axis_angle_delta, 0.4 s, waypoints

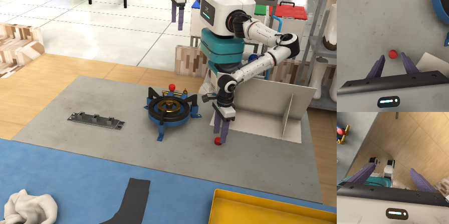R 265 -150 1091, 0 0 -100, 0 -100 0, 128. L 271 599 843, 0 0 -100, 2 -100 0, 60. Base. Camera 806 1646 1722, -23 -80 -55, -97 25 3

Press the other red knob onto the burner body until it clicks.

right position: 0.0 0.0 0.0
left position: 0.1 0.0 -2.7; rotation: -0.44 -0.90 -0.04 0.2
base: 0.0 0.0 0.0
